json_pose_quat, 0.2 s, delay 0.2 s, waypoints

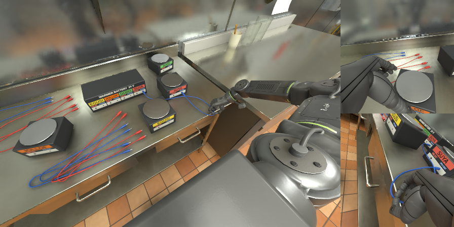R 372 -480 0, -10 9 -99, 67 74 0, 0, tips 15 32 91, 16 43 92, 6 37 55, -8 35 49, -18 35 44. L 561 360 211, 20 -50 -84, -94 -34 -3, 81, tips 13 10 103, 18 -89 104, 3 -90 105, -11 -90 102, -24 -88 86. Base. Head -30 51. Camera 118 -39 555, 54 -32 -78, -51 -86 0
{"right": {"position": [0.372, -0.480, 0.000], "rotation": [0.063, -0.358, -0.931, -0.025], "gripper": 0.000, "thumb": [0.015, 0.032, 0.091], "index": [0.016, 0.043, 0.092], "middle": [0.006, 0.037, 0.055], "ring": [-0.008, 0.035, 0.049], "little": [-0.018, 0.035, 0.044]}, "left": {"position": [0.561, 0.360, 0.211], "rotation": [0.152, 0.781, -0.556, 0.239], "gripper": 0.081, "thumb": [0.013, 0.010, 0.103], "index": [0.018, -0.089, 0.104], "middle": [0.003, -0.090, 0.105], "ring": [-0.011, -0.090, 0.102], "little": [-0.024, -0.088, 0.086]}, "base": [0.000, 0.000, 0.000], "head": [-0.530, 0.894]}

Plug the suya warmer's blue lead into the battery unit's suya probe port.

{"right": {"position": [0.372, -0.480, 0.007], "gripper": 0.009, "thumb": [0.015, 0.024, 0.091], "index": [0.014, 0.055, 0.092], "middle": [0.005, 0.036, 0.061], "ring": [-0.008, 0.034, 0.055], "little": [-0.018, 0.034, 0.047]}, "base": [-0.001, -0.001, 0.000]}
